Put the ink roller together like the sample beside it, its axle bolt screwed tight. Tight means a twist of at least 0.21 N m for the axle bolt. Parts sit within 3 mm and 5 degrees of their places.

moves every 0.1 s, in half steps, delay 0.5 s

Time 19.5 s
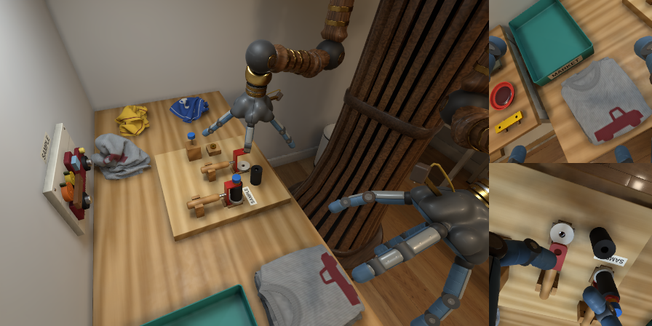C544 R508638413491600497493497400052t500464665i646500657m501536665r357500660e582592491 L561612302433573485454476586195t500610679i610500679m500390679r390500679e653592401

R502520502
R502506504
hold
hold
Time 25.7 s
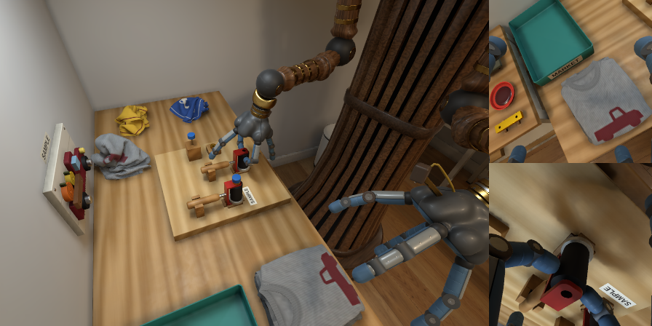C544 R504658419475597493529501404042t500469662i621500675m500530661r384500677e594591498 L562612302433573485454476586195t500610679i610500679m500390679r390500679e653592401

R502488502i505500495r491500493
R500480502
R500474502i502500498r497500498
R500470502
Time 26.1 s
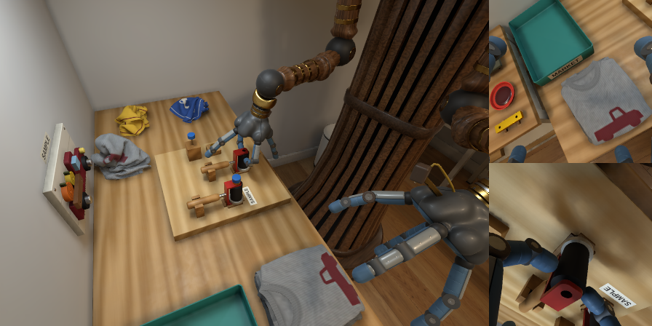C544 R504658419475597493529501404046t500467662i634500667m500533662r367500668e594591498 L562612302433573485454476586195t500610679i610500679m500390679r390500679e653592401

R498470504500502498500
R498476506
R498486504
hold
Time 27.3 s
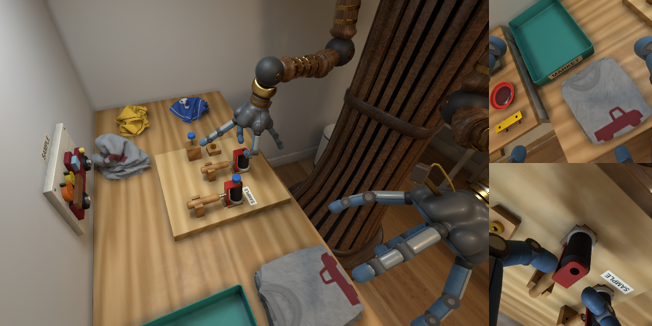C544 R503649419476597493528500404047t500467662i646500657m500533662r354500657e593591498 L562612302433573485454476586195t500610679i610500679m500390679r390500679e653592401

R432508554501530484500t500501500m500499500
R436516552503528484500r499500499
R446530542503524486500r495500496
R461542533502518492500i501500499r495500496
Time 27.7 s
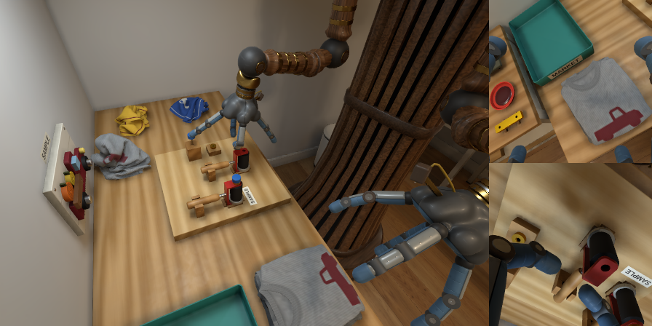C544 R493646427484599496514498401035t500473663i646500657m500527663r354500657e587592495 L562612302433573485454476586195t500610679i610500679m500390679r390500679e653592401

R477542519502510496500
R494534508
R500518502
hold
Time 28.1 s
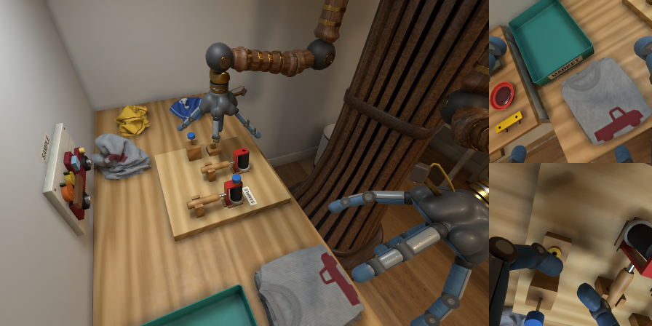C544 R479650438497600499491498400032t500474663i645500659m500526663r358500661e573592490 L561612302433573485454476586195t500610679i610500679m500390679r390500679e653592402

hold
hold
R500514500
R500528500500502500500
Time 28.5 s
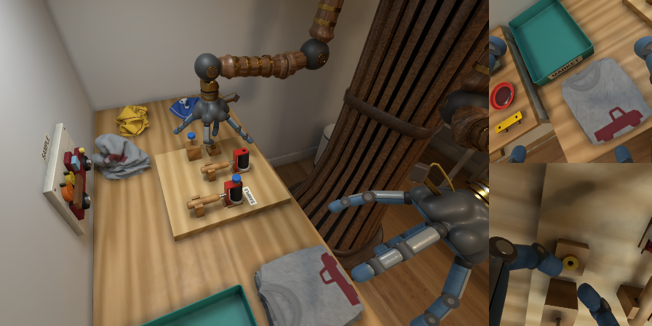C544 R474659442501600500484500401032t500474663i645500659m500526663r355500659e567591489 L561612302433573485454476586195t500610679i610500679m500390679r390500679e653592402

R500530500
R500526500
R502524500
R502520500
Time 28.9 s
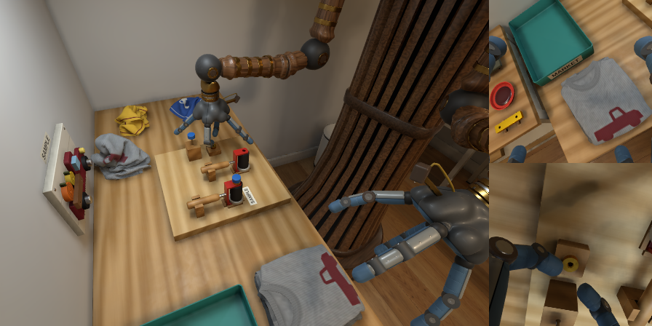C544 R474659442500600500484500401032t500474663i645500659m500526663r355500659e567592489 L562612302433573485454476586195t500610679i610500679m500390679r390500679e654592402

R502510500
R502502502
hold
hold
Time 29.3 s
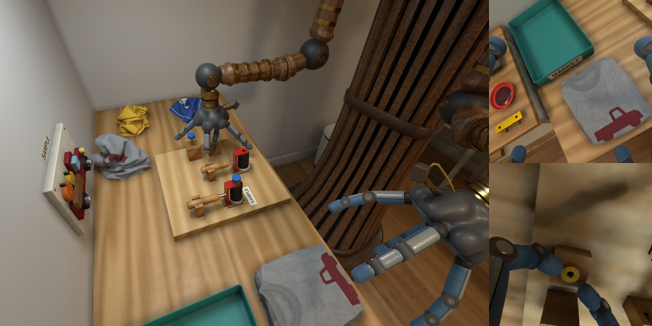C544 R474666441500600500483500401032t500474663i645500659m500526663r355500659e567591489 L561612302433573485454476586195t500610679i610500679m500390679r390500679e653592402

Rt500505500m500495500
Rt500511500m500489500
Rt500512500m500488500
Rt500500499i501500499m500499499r499500499
Rt500501496i499500501m500495494r501500501
Rt500505493i495500505m500490490r505500505
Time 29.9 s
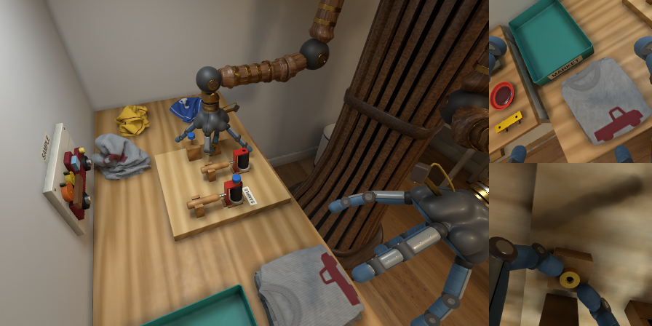C544 R474668441500600500484500401032t500475663i645500659m500526663r355500659e567591489 L562612302433573485454476586195t500610679i610500679m500390679r390500679e653592402

Ri491500507r509500507
Rt500507496i491500507m500490494r509500507
Ri492500506r508500506
Ri492500505r508500505
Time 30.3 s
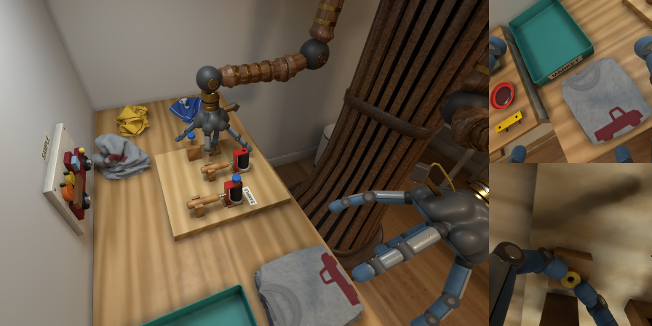C544 R474667441500600500483500401019t500481664i645500659m500520664r355500659e567591489 L562612302433573485454476586195t500610679i610500679m500390679r390500679e653592402

R502494500i492500505r508500505
R502492500i492500505r508500505
R500486502i492500505r508500505
R500476502
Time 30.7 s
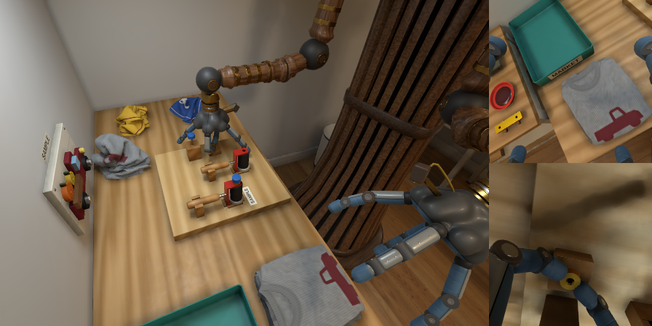C544 R474668441500600500483500401019t500481661i637500665m500519661r363500665e567591489 L561612302433573485454476586195t500610679i610500679m500390679r390500679e653592402

R502468500
R502464500
R504452500
R508434496
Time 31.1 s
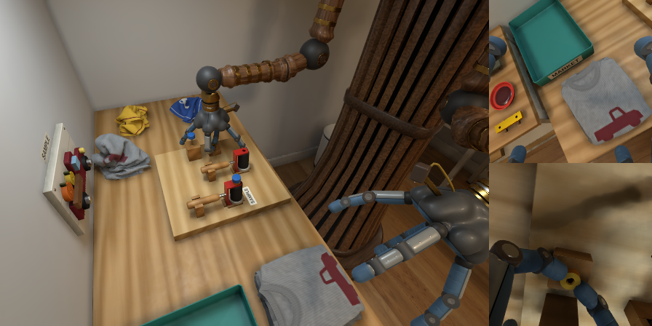C544 R474667441500600500483500401018t500481661i627500671m500519661r373500671e567591489 L561612302433573485454476586195t500610679i610500679m500390679r390500679e653592402

R516424489
R529422479500502500500
R543432470
R558454458500502500500
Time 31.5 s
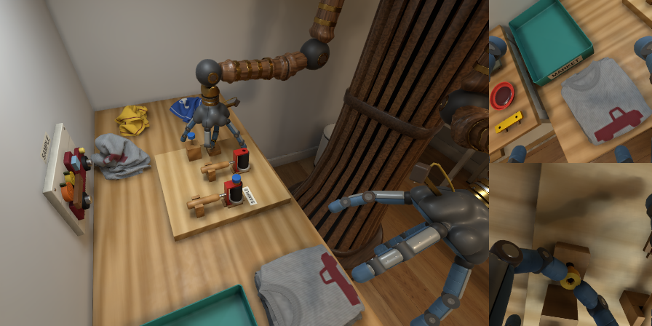C544 R474661441500600500484500401018t500481661i622500675m500519661r378500675e567591489 L561612302433573485454476586195t500610679i610500679m500390679r390500679e653592402

R568476450500504498500
R576494447500504498500
R572506447500504500500
R568514450
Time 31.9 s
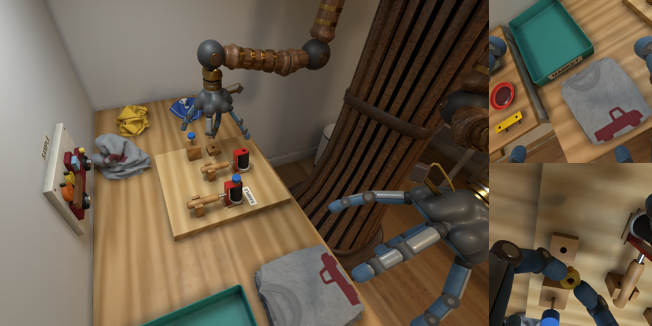C544 R478645439499600500483500401018t500481661i621500675m500519661r378500675e568592489 L561612302433573485454476586195t500610679i610500679m500390679r390500679e653592402

R551518464500502498500
R533520479
R518516489
hold
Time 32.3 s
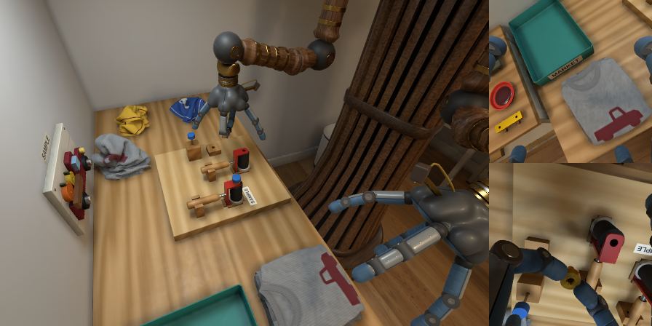C544 R492639428499600500480500402018t500481661i621500675m500519661r378500675e574592489 L562612302433573485454476586195t500610679i610500679m500390679r390500679e653592402

hold
hold
hold
R500504504500500498500
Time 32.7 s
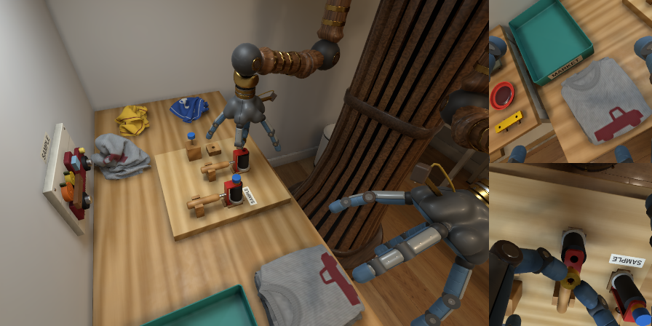C544 R503643419500600501478501402018t500481661i621500675m500519661r378500675e577592490 L562612302433573485454476586195t500610679i610500679m500390679r390500679e653592402

R500510504502500496500
R500512504502500496500t500507495i499500500m498490494r501500500
R500510502
R500510502
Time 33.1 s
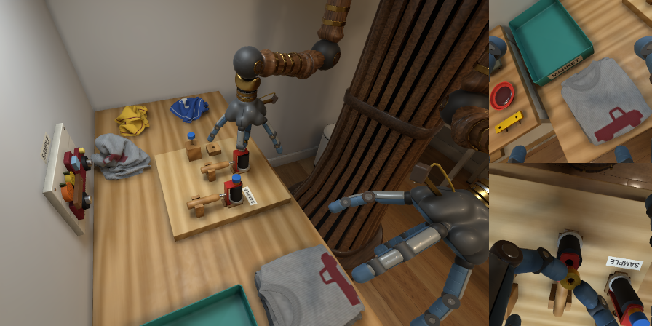C544 R504644419500600500478500402018t500481661i621500675m500519661r378500675e578592490 L561612302433573485454476586195t500610679i610500679m500390679r390500679e653592402

R500510502t500507496i497500501r503500501
R502508502
R502506502
Ri497500501m500489494r503500501
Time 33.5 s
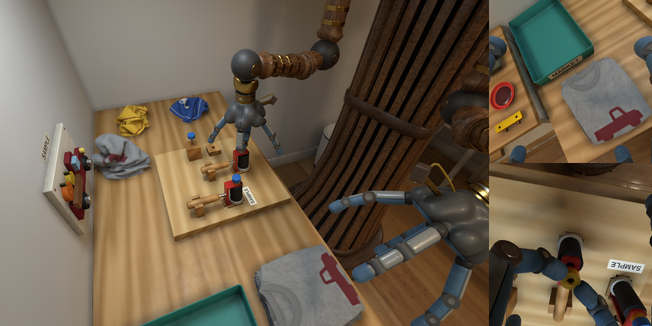C544 R504646419502600502479502402018t500481661i621500675m500519661r379500675e577592490 L562612302433573485454476586195t500610679i610500679m500390679r390500679e653592402

hold
hold
Rt500503498i501500500m500494497r499500500
R502500502t500501500m500499500
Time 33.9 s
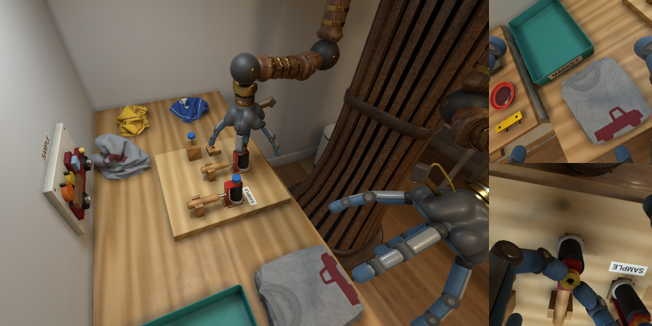C544 R504648419502600501478502402018t500482661i618500676m499519661r382500676e577592490 L562612302433573485454476586195t500610679i610500679m500390679r390500679e653592402

R502494502500500502500t500499500m500501500
R502488502498500502500t500498500m500502500
R502480502498500504500t500498499m500502499
R502474502498500504500t500497499m500502499
R504482500t500497500i513500493m500503500r487500493
R502494502t500497501i517500490m501502501r483500490
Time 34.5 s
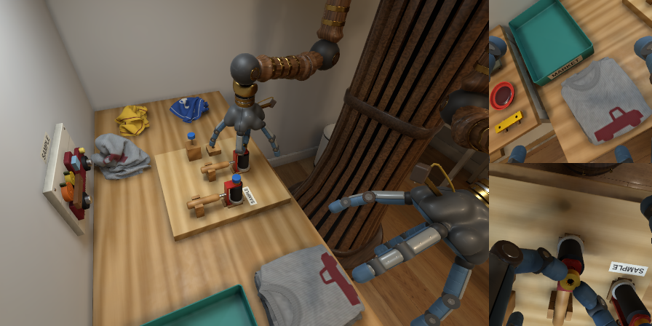C544 R504648419502600501478502402019t500481662i617500677m499520662r383500677e577592490 L562612302433573485454476586195t500610679i610500679m500390679r390500679e653592402

Ri518500489m501502501r482500489
Ri516500489r484500489
Rt500502501i514500489m500498501r486500489
Rt500504501i510500492m500496501r490500492
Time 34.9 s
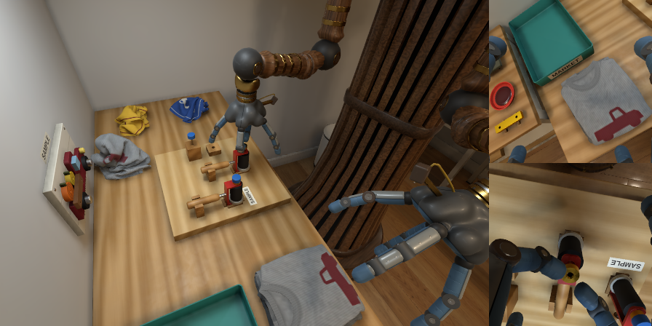C544 R504644419500600500478500402024t500479661i617500677m499522661r383500677e578592490 L562612302433573485454476586195t500610679i610500679m500390679r390500679e653592402

R502500502
Rt500505500m500495500
Rt500505500m500494500
Rt500505500
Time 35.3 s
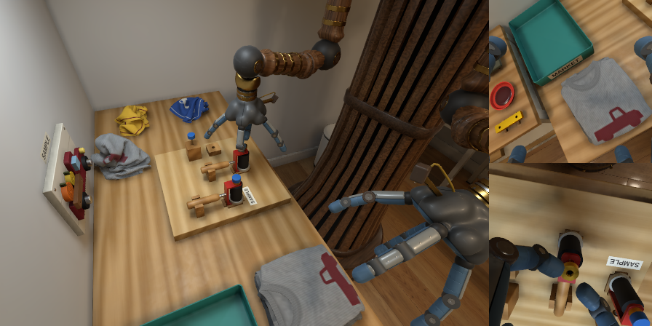C544 R504644419500600500478500402029t500476662i636500666m500524662r364500666e578592490 L562612302433573485454476586195t500610679i610500679m500390679r390500679e653592402

Rt500505500m500494500
Rt500505500m500494500
Rt500505500m500494500
Rt500505500m500494499
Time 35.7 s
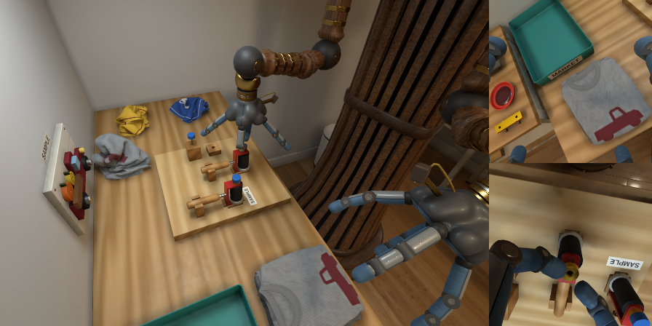C544 R504644419500600500478500402021t500480663i646500657m500520663r354500657e578592490 L562612302433573485454476586195t500610679i610500679m500390679r390500679e653592402

Rt500505500m500494499
Rt500502498m500496497
Rt500508493i497500502m500486489r503500503
R500502500t500506495i491500508m500490493r509500508
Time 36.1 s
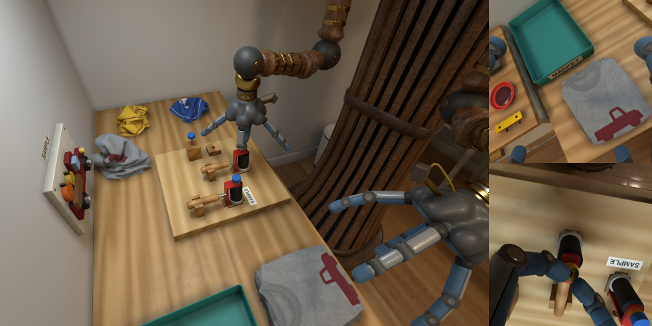C544 R504644419500600500478500402007t500487663i646500658m500514664r354500657e578592490 L562612302433573485454476586195t500610679i610500679m500390679r390500679e653592402

Rt500502500i492500506m500497499r509500508
R502502502t500501500i492500506m500498499r509500507
R502504502t500501499m500498498r504500503
R502506502i501500499
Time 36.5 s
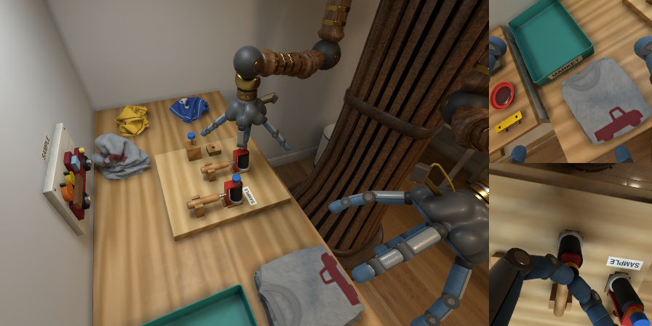C544 R504644419500600500478500402000t500491663i646500658m500508663r354500657e578592490 L562612302433573485454476586195t500610679i610500679m500390679r390500679e653592402

R502506502i506500496m500498498r496500497
R500508502
R500512502t500501499
R500516502t500508493i505500496m500487489r496500497
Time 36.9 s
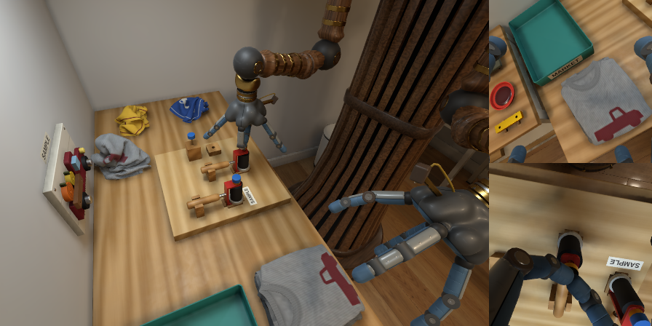C544 R504645419500600500478500402000t500492663i633500668m500507663r365500667e578592490 L562612302433573485454476586195t500610679i610500679m500390679r390500679e653592402

R502518502t500516487i502500498m500476478r498500499
R502522502t500520483i499500501m500471471r502500501
R502524504i497500502r505500503
R500526504i497500502r507500505
